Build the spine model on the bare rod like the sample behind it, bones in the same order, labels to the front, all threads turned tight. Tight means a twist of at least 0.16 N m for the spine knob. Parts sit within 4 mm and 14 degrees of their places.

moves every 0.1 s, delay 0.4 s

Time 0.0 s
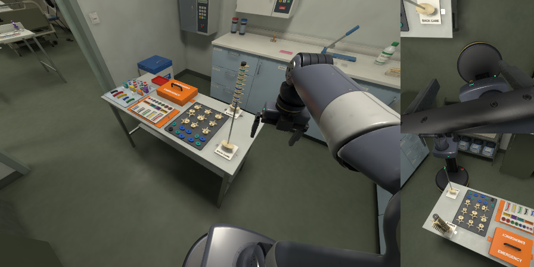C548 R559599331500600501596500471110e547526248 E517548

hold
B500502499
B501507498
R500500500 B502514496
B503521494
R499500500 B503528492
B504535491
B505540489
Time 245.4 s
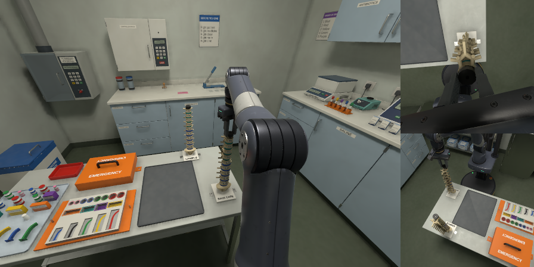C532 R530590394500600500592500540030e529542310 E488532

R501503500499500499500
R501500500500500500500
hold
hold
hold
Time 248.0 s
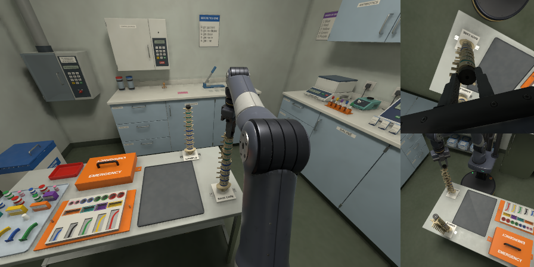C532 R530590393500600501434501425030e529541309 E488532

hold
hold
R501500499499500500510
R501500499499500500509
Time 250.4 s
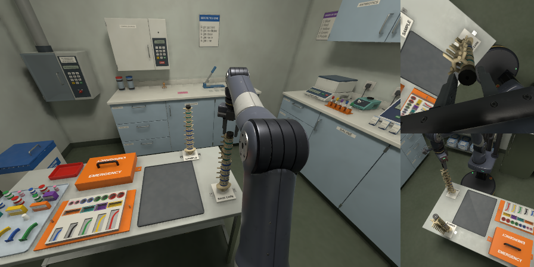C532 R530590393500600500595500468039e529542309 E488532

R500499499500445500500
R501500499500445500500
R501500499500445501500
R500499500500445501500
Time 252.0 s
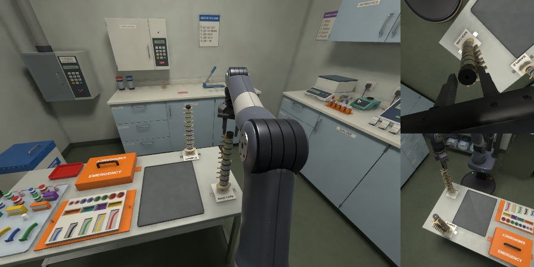C532 R530590393500600500404500530039e529542309 E488532

R500499499
hold
hold
hold
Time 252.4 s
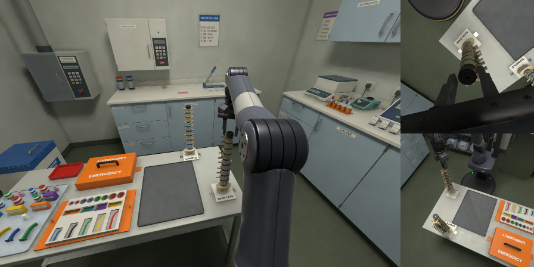C532 R530590394500600500404500530035e529542309 E488532

R500499499500512500500
R500499499500534500500
R500499499501549500500
R500499499501555500500
R500499499500555500500
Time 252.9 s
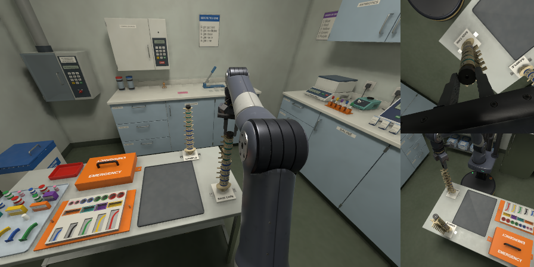C532 R530590394500600500405500532030e529542309 E488532

R500499499500555500500
R500499499500556500500
R500499499500556500500
R500499499500555500500
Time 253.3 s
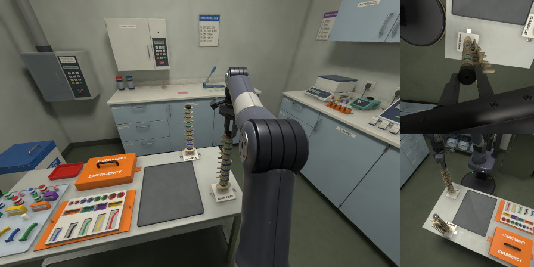C532 R530590393500600500449500586030e529542309 E488532

R500499500500555500500
R500499500500555500500
R500499500500555500500
R500499500500555500500
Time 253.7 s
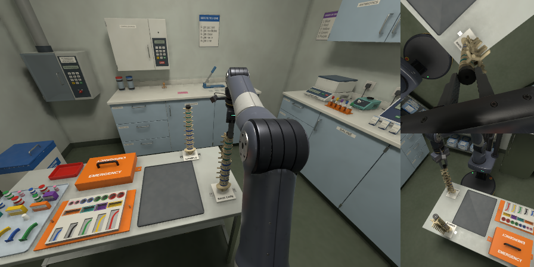C532 R530590393500600500539500592030e529542309 E488532

R500499500500555500500
R500499500500556500500
R501499500500556500500
R501499500500555500500
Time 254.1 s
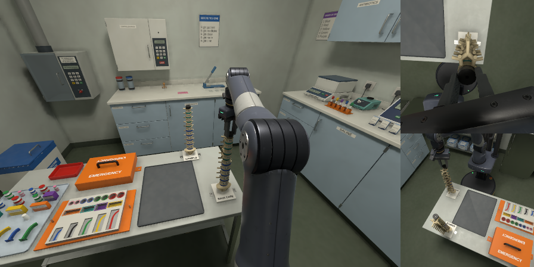C532 R530590393500600501590500544030e529542309 E488532

R501499500500555500500
R501499500500555500500
R501499500500555500500
R501499500500555500500
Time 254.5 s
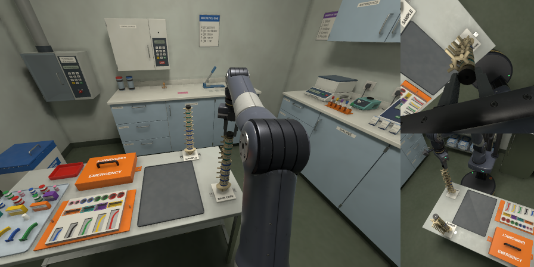C532 R530590393500600501593500464030e529541309 E488532

R501500500500555500500
R501500500500555500500
R502500500500556500500
R502500499500555500500
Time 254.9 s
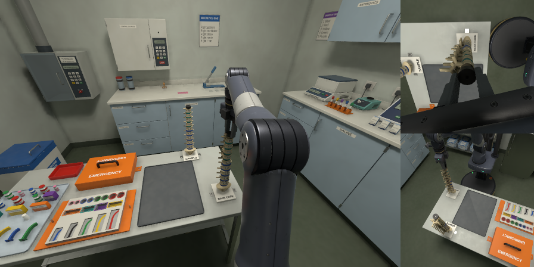C532 R530590393500600501537501407030e529541309 E488532

R502500499500555500500
R501500499500555500500
R501500499500555500500
R501500499500543500500
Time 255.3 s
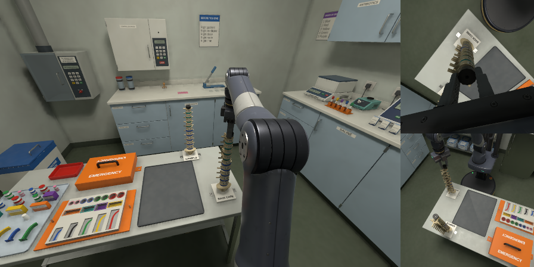C532 R530590394500600501457501410030e529542309 E488532

R501500499500522500500
hold
hold
R501500499500500500510
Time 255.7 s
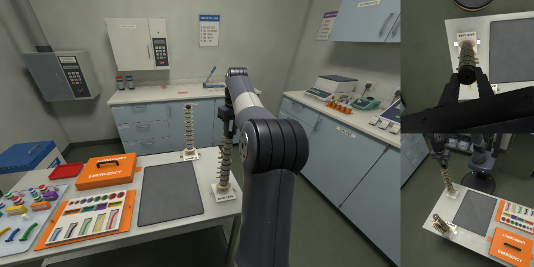C532 R530590394500600501405500468030e529542309 E488532

R501500499500500500509
hold
hold
R500499499500496500500
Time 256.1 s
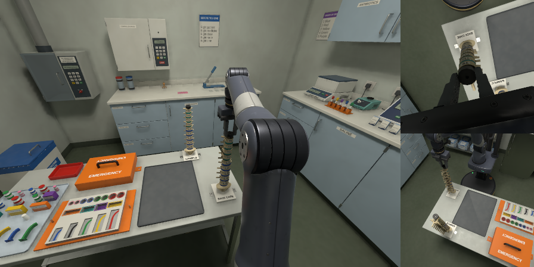C532 R530590394500600501402500478030e529542309 E488532

R500499499500477500500
R500499499500456500500
R500499499500447500500
R501499499500445500500
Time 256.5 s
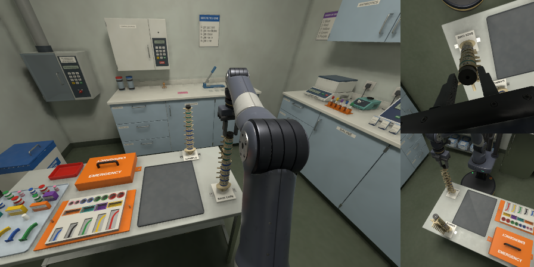C532 R530590394500600501403500478039e529542309 E488532

R501499499500445501500
R501500499500445501500
R500500500500445500500
R500499500500445500500
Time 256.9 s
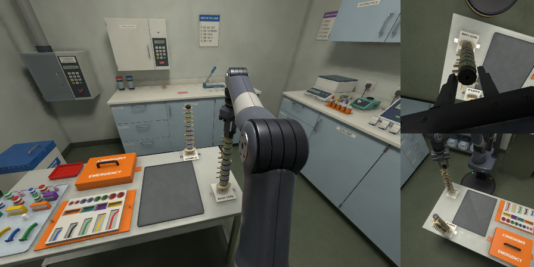C532 R530590393500600500435500424039e529542309 E488532

R500499499500444500500
R501500499500445500500
R500500499500445500500
R500499499500445501500
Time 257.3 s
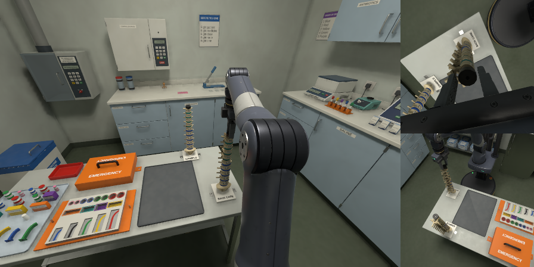C532 R530590394500600500521500402039e529542309 E488532

R500499499500445501500
R501499499500445500500
R501500499500445500500
R500500499500445500500
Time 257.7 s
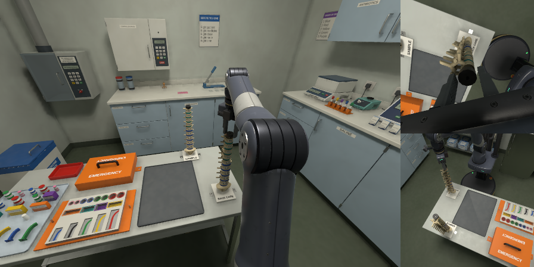C532 R530590394500600500580500441039e529542309 E488532

R500499500500445500500
R500499499500445500500
R501500499500445501500
R501500499500445501500
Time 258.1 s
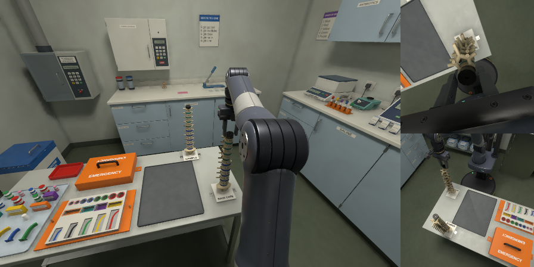C532 R530590393500600500598500518039e529542309 E488532

R501499500501445500500
R500499499501445500500
R500499499500445500500
R500500499500445500500
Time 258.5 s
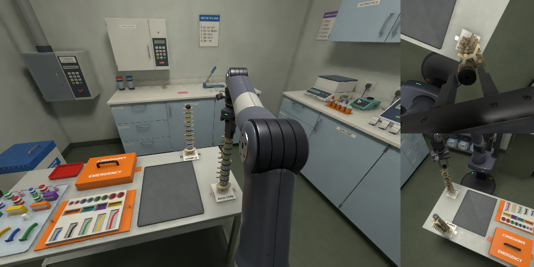C532 R530590393500600500553500585039e529542309 E488532

R500500499500445500500
R500499499500445500500
R501499499500444500500
R501499500500448500500
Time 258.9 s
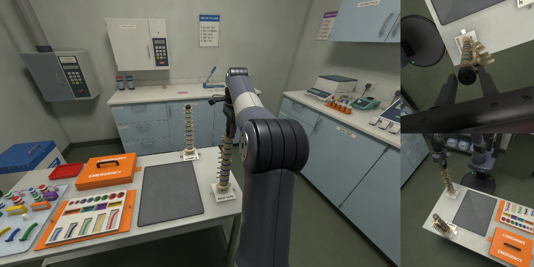C532 R530590394500600500475500597039e529542309 E488532

R501499499500468500500
R500500499500488500500
hold
R500500500500500501482
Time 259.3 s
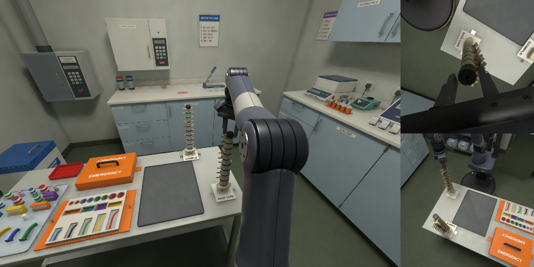C532 R530590393500600500412500547039e529542309 E488532

hold
R501499499
hold
R501499499501504500500
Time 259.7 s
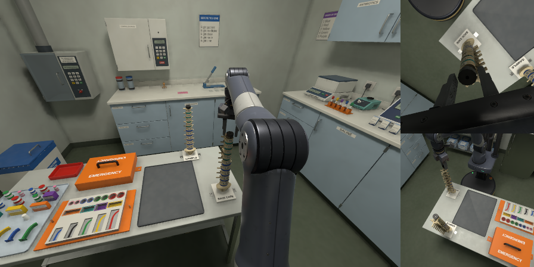C532 R530590393500600500404500529039e529542309 E488532

R501499499500523499500
R500499499500544499500
R500499499500554500500
R500499499500554500500
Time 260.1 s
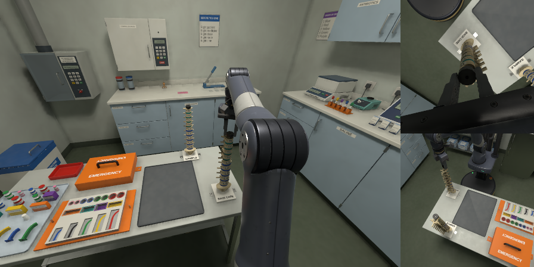C532 R530590394500600500405500530030e529542309 E488532

R500499499500555499500
R500499499500555500500
R500499499500555500500
R500499499499555500500
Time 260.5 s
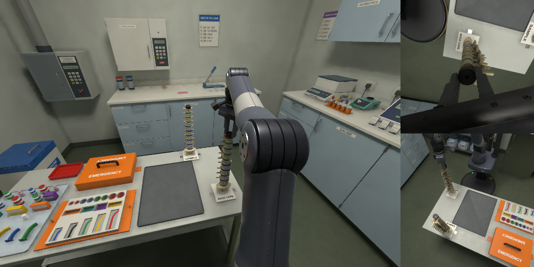C532 R530590394500600501441499581030e529542309 E488532

R500499500499555500500
R500499500499555500500
R500499500500555500500
R500499500500555500500
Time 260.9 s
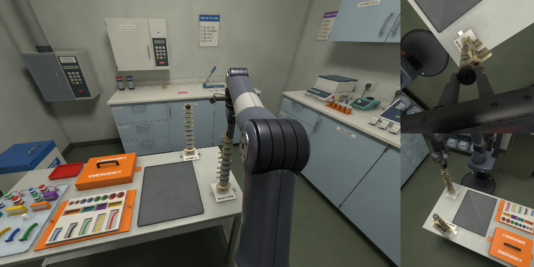C532 R530590393500600501519499598030e529541309 E488532

R500499500499556500500
R500499500500555500500
R500499500500555500500
R501499500500556500500
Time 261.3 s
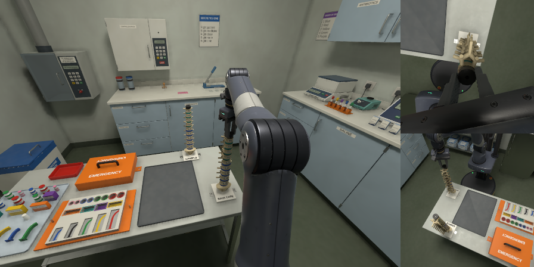C532 R530590393500600501585499553030e529541309 E488532

R501499500500555500500
R501499500500556500500
R501499500500555500500
R501499500500555500500
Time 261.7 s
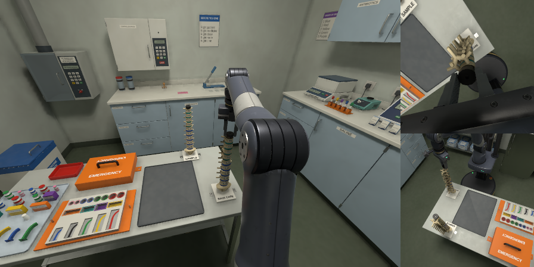C532 R530590393500600500594500465030e529542309 E488532

R501499500500555500500
R501499500500556500500
R501499500500555500500
R501499500500555500500
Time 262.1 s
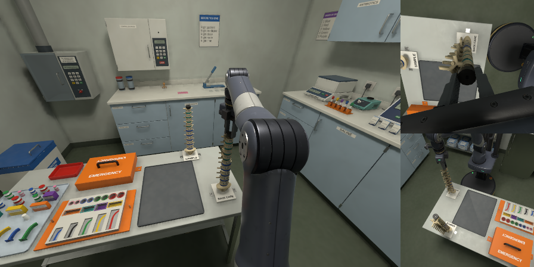C532 R530590393500600500547500412030e529542309 E488532

R501499499500556500500
R501499499500556499500
R501500499500555499500
R501500499500551500500
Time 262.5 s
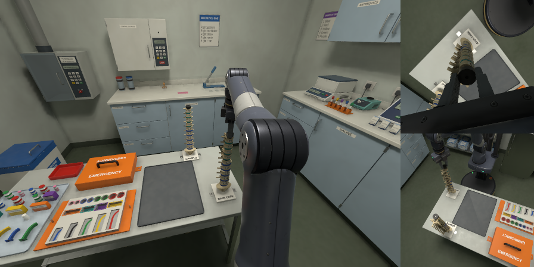C532 R530590393500600500468500405030e529542309 E488532

R501499499500533500500
hold
hold
hold
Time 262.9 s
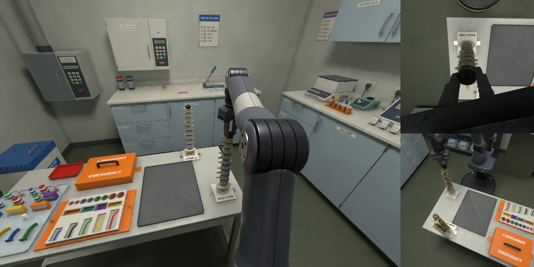C532 R530590394500600501405500468030e529542309 E488532

R501499499500500500510
R501499499500500500509
hold
R500500499
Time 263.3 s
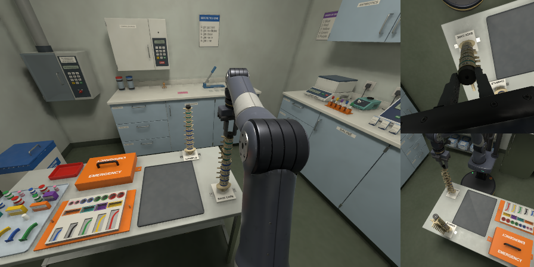C532 R530590394500600501403500478030e529542309 E488532

R500500499500488500500
R500500499500466500500
R501499499500450500500
R501499499500446500500
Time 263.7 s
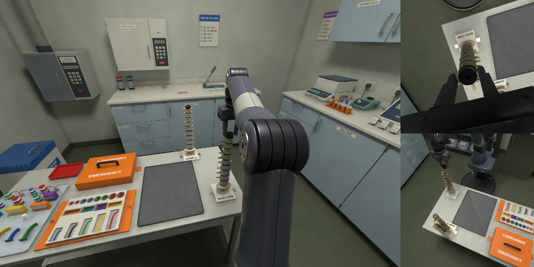C532 R530590394500600501403500478039e529542309 E488532

R500500499500446500500
R500500499500444500500
R500499499500444500500
R501499499500446501500
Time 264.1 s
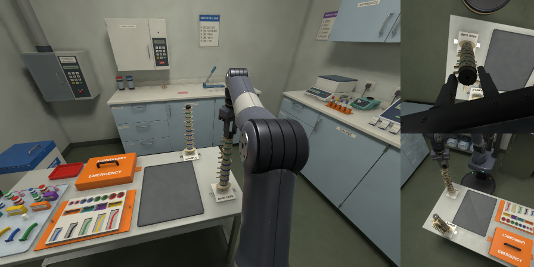C532 R530590393500600500427500431039e529542309 E488532

R500499499500445501500
R501500499500445500500
R500500499500444500500
R500499499500445500500
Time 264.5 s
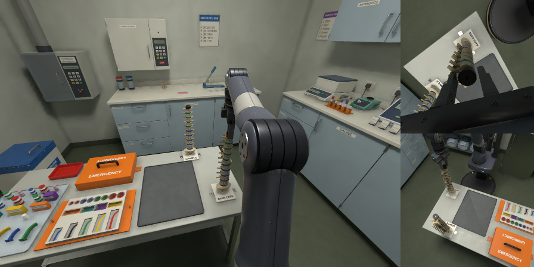C532 R530590393500600500502500400039e529542309 E488532

R500499500500445500500
R501499499500445500500
R501500499500444501500
R500500499500445501500
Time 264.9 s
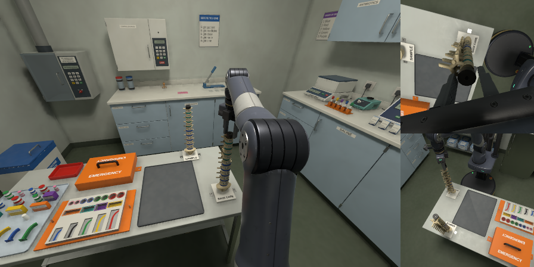C532 R530591393500600500574500433039e529542309 E488532

R500500500500445500500
R500499499500444500500
R501499499500445500500
R501499499501446500500
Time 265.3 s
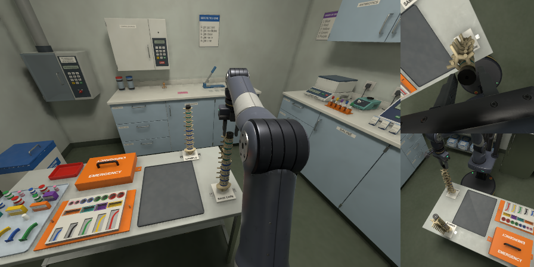C532 R530590393500600500600500508039e529542309 E488532

R500499499501445500500
R500499499500445500500
R500500499500444500500
R501500499500444500500
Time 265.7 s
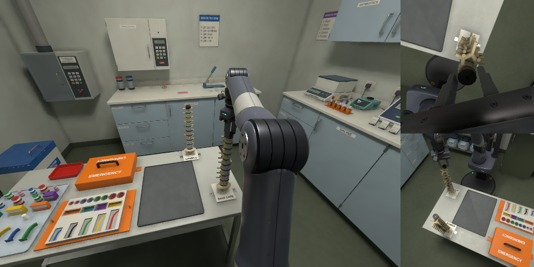C532 R530590393500600500561500579039e529542309 E488532

R501499499500445500500
R501499500500445500500
R500500500500445500500
R500500499500445500500
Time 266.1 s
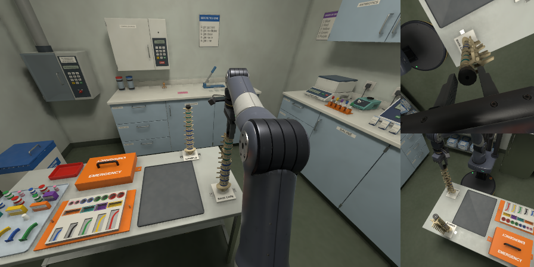C532 R530590393500600501474499596039e529541309 E488532

R500499499500457500500
R500499499500479500500
hold
hold
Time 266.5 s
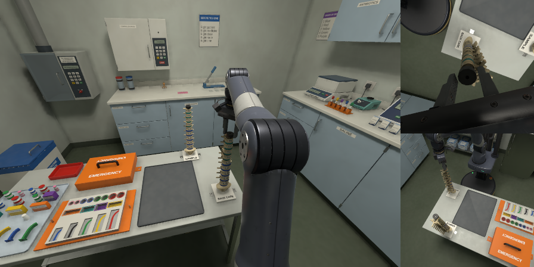C532 R530591393500600500417500556039e529542309 E488532

R501499499500500501482
hold
hold
hold
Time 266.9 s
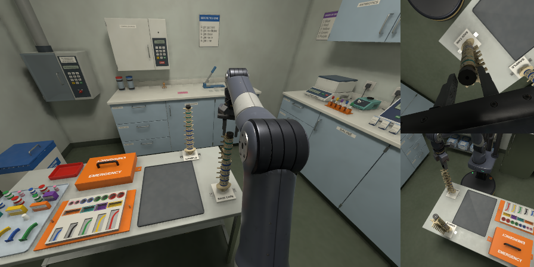C532 R530590393500600500404500529039e529542309 E488532

R501500499500512499500
R501500499500534499500
R501500499500550500500
R501500499500555500500
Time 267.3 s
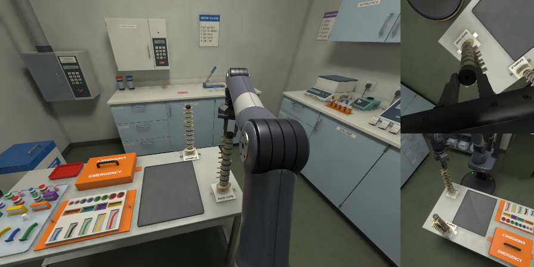C532 R530590393500600500404499529030e529542309 E488532

R501500499500555499500
R501500499500555499500
R501500499500556500500
R501500499499556500500
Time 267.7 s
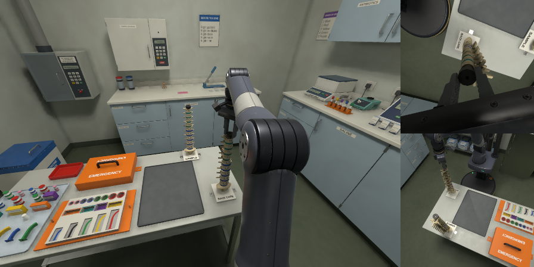C532 R530590393499600501433499574030e529542309 E488532

R501500499499555500500
R501500499500555500500
R501500499499555500500
R501500499499555500500
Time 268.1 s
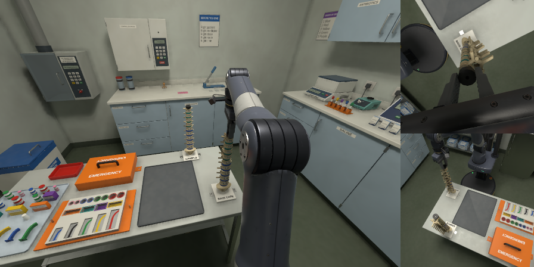C532 R530590393500600501509499600030e529541309 E488532

R501500499499555500500
R501500499499556500500
R501500499500555500500
R501500499500555500500
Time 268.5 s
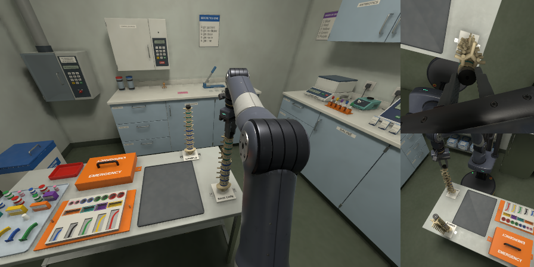C532 R530590393500600501578499562030e529541309 E488532

R501500499499555500500
R501500499500555500500
R501500499500555500500
R501500499500555500500
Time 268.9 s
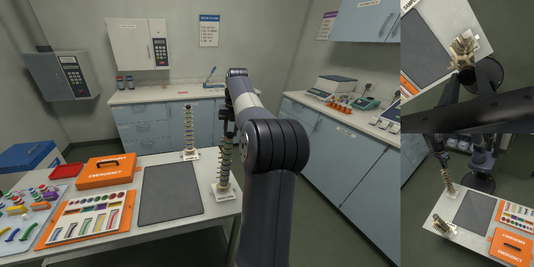C532 R530590393500600501599500484030e529541309 E488532

R501500499500556500500
R501500499500555500500
R501500499500555500500
R501500499500555500500
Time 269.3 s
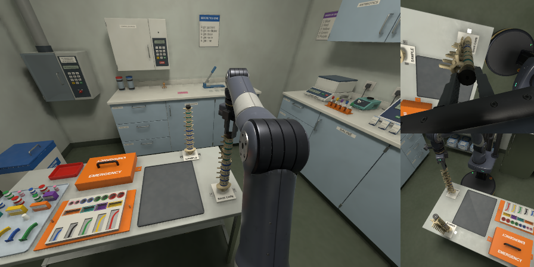C532 R530591393500600500556500417030e529542309 E488532

R501500499500555500500
R501500499500555500500
R501500499500556500500
R501500499500555500500
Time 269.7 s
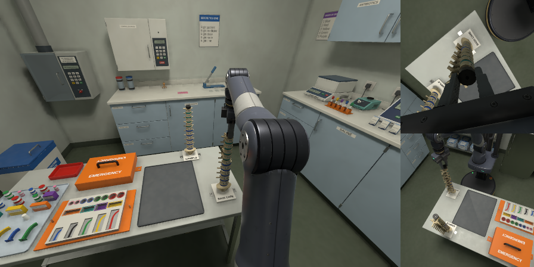C532 R530591393500600500467500406030e529542309 E488532

R501500499500543500500
R501500499500521500500
hold
hold
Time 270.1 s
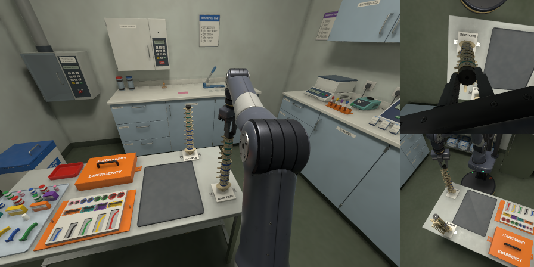C532 R530591393500600501413500451030e529541309 E488532

R501500499500500500510
R501500499500500500509
hold
hold
